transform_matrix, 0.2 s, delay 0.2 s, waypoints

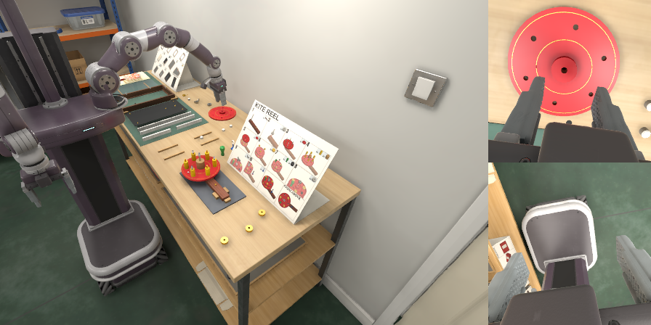R 333 -103 100, 0 0 -100, 0 -100 0, 94. L 38 734 86, 1 15 -99, 100 -1 1, 51. Base. Camera 1203 45 755, -62 46 -64, 59 81 0
right matrix: 1.000 0.000 -0.001 0.333 0.000 -1.000 -0.001 -0.103 -0.001 0.001 -1.000 0.100; gripper: 0.094
left matrix: 0.010 1.000 0.009 0.038 0.988 -0.011 0.152 0.734 0.152 0.008 -0.988 0.086; gripper: 0.051
base: 0.000 0.000 0.000

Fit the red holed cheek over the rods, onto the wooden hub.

right matrix: 1.000 0.000 -0.001 0.334 0.000 -1.000 -0.001 -0.104 -0.001 0.001 -1.000 0.100
left matrix: 0.001 1.000 0.002 0.027 0.986 -0.001 0.165 0.744 0.165 0.002 -0.986 0.073
